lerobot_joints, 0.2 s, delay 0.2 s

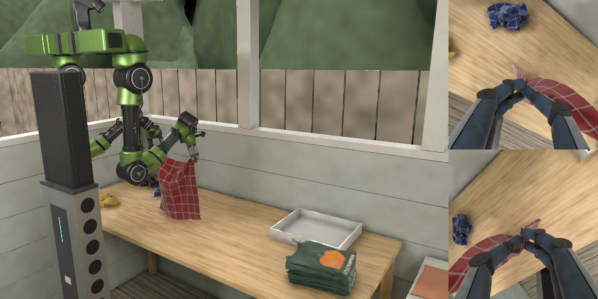R joints 9 -12 137 38 -91 121, 434 -205 1162, 25 0 -97, -52 -84 -13, 0, tips 0 -10 146, 12 6 147, -12 6 147. L joints -23 -8 133 20 -81 141, 433 45 1161, 25 0 -97, 44 -89 12, 0, tips 0 6 146, 12 -5 147, -12 -5 147. Torso joints 835. Base. Camera -890 -1408 1659, 77 59 -25, 60 -80 -2
{"right_j1.pos": 9.4, "right_j2.pos": -11.7, "right_j3.pos": 136.8, "right_j4.pos": 38.2, "right_j5.pos": -91.2, "right_j6.pos": 121.3, "right_grip.pos": 0, "right_thumb_x.pos": 0.0, "right_thumb_y.pos": -10.2, "right_thumb_z.pos": 145.6, "right_index_x.pos": 11.5, "right_index_y.pos": 6.4, "right_index_z.pos": 146.6, "right_middle_x.pos": -11.5, "right_middle_y.pos": 5.9, "right_middle_z.pos": 146.9, "left_j1.pos": -22.9, "left_j2.pos": -7.7, "left_j3.pos": 133.2, "left_j4.pos": 20.2, "left_j5.pos": -81.3, "left_j6.pos": 140.5, "left_grip.pos": 0, "left_thumb_x.pos": 0.0, "left_thumb_y.pos": 5.7, "left_thumb_z.pos": 146.3, "left_index_x.pos": 11.5, "left_index_y.pos": -5.0, "left_index_z.pos": 147.4, "left_middle_x.pos": -11.5, "left_middle_y.pos": -4.8, "left_middle_z.pos": 146.9, "t1.pos": 834.9, "forward.pos": 0.0, "left.pos": 0.0, "turn_left.pos": 0.0}

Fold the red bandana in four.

{"right_j1.pos": 9.4, "right_j2.pos": -11.7, "right_j3.pos": 136.8, "right_j4.pos": 38.2, "right_j5.pos": -91.2, "right_j6.pos": 121.3, "right_grip.pos": 0, "right_thumb_x.pos": 0.0, "right_thumb_y.pos": -0.4, "right_thumb_z.pos": 141.7, "right_index_x.pos": 11.5, "right_index_y.pos": -0.9, "right_index_z.pos": 143.7, "right_middle_x.pos": -11.5, "right_middle_y.pos": -1.9, "right_middle_z.pos": 143.4, "left_j1.pos": -22.9, "left_j2.pos": -7.6, "left_j3.pos": 133.2, "left_j4.pos": 20.2, "left_j5.pos": -81.3, "left_j6.pos": 140.5, "left_grip.pos": 0, "left_thumb_x.pos": 0.0, "left_thumb_y.pos": -6.5, "left_thumb_z.pos": 140.7, "left_index_x.pos": 11.5, "left_index_y.pos": 4.4, "left_index_z.pos": 143.5, "left_middle_x.pos": -11.5, "left_middle_y.pos": 2.1, "left_middle_z.pos": 144.1, "t1.pos": 834.9, "forward.pos": 0.0, "left.pos": 0.0, "turn_left.pos": 0.0}
